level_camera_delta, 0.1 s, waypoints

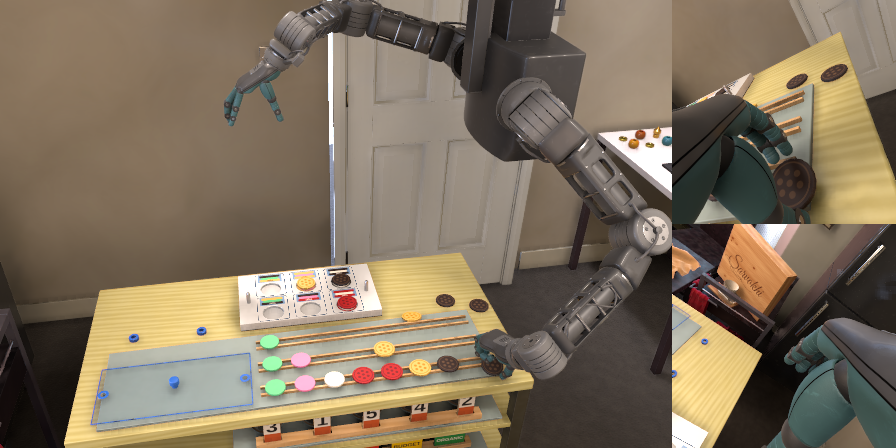R -197 607 1420, 0 100 0, -99 0 -16, 96, tips 15 -12 123, 21 106 124, 4 106 125, -13 107 122. L 358 1067 1067, -4 97 24, 49 23 -84, 55, tips 15 -12 124, 24 -82 126, 7 -82 126, -10 -40 66. Base. Camera 1095, 0 54 84, 100 1 0

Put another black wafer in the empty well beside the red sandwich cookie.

R500500500 L500505502500500500491t500495500i499505500m500506500r500500499 B500500500
